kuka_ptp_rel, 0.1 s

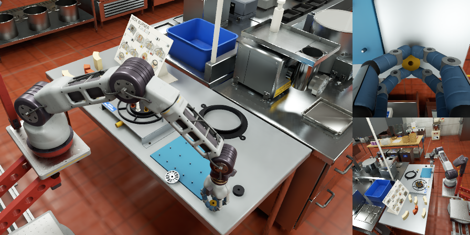R joints 61 58 75 1 49 28, 604 -588 26, 0 3 -100, 0 -100 -3, 0, tips 19 -7 145, 18 7 144, -18 6 144, -18 -7 145. Torso joints 432. Base. Camera 31 -973 1012, 52 55 -65, 74 -67 3

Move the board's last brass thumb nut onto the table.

PTP_REL {A1 0.00, A2 0.30, A3 -0.05, A4 0.01, A5 -0.26, A6 -0.01}
SET_index({index_x 0.0, index_y 1.0, index_z 0.5})
